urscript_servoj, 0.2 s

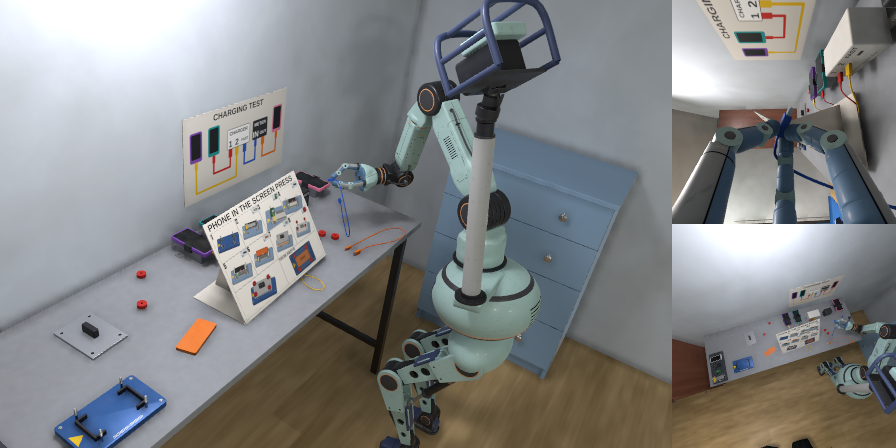R joints 24 31 126 102 89 46, 468 41 203, 59 81 -3, -43 28 -86, 4, tips 0 -13 146, 5 6 144, -7 6 145. Torso joints 229. Base. Camera -390 1551 1072, 41 -75 -51, -84 -54 11
servoj([0.4204, 0.5326, 2.2010, 1.7877, 1.5493, 0.7945])
rq_move(248)
set_thumb([0.000, -0.013, 0.146])
set_index([0.005, 0.006, 0.144])
set_middle([-0.007, 0.006, 0.145])
set_torso([0.229])
set_base([0.000, 0.000, 0.0000])

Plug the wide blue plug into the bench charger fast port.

servoj([0.3384, 0.6426, 2.1318, 1.8045, 1.5332, 0.7172])
rq_move(255)
set_thumb([0.000, 0.004, 0.137])
set_index([-0.009, -0.005, 0.133])
set_middle([0.009, -0.006, 0.133])
